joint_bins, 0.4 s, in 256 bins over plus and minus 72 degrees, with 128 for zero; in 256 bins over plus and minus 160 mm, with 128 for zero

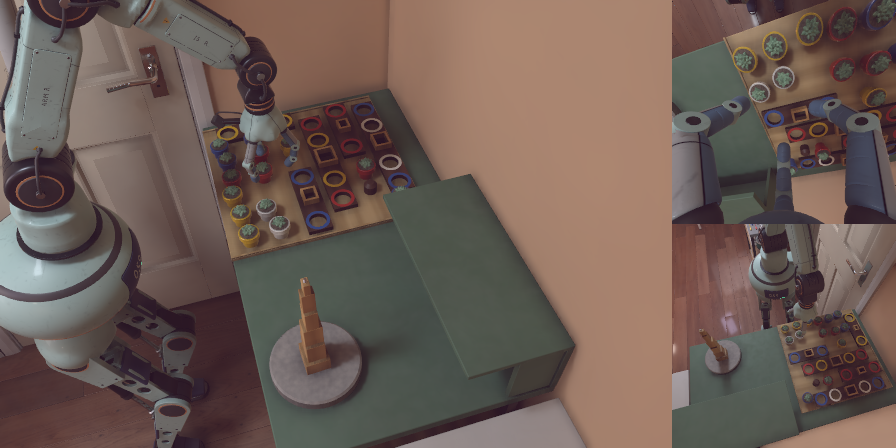R joints -14 13 116 -2 44 -39, 398 102 185, -1 0 -100, 58 82 0, 72, tips 0 -51 147, 35 20 147, -35 20 147. Torso joints 292. Base. Camera 473 -900 1130, 4 65 -76, 99 -11 -4

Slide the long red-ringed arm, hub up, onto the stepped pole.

112 146 112 125 127 174 84 128 140 128 124 126 128 132 126 128 128 128 128 128
